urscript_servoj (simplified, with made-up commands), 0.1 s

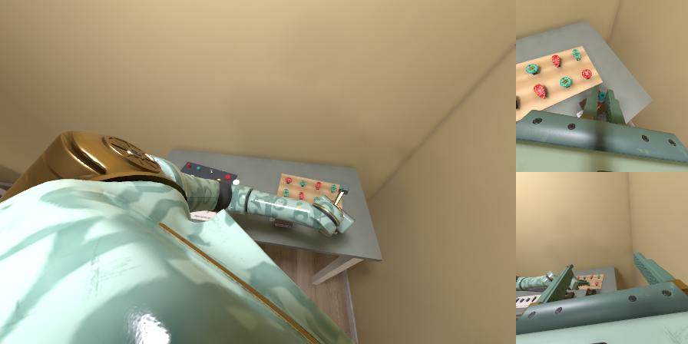R joints -18 33 37 141 -102 63 -49, 355 -279 444, 75 66 -7, 66 -75 1, 110. L joints 28 20 -61 102 19 -84 -97, 474 56 138, 71 -9 -69, -13 -99 0, 14. Torso joints 532. Base. Head 45 50. Camera 74 55 686, 45 46 -77, 71 -70 0
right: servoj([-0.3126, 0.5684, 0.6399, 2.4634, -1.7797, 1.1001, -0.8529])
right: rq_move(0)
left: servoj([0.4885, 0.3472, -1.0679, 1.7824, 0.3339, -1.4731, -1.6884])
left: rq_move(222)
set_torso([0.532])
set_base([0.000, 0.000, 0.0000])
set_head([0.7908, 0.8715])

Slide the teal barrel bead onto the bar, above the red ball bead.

left: servoj([0.4842, 0.3454, -1.0896, 1.7348, 0.2943, -1.4155, -1.6820])
left: rq_move(254)
set_head([0.7883, 0.8714])
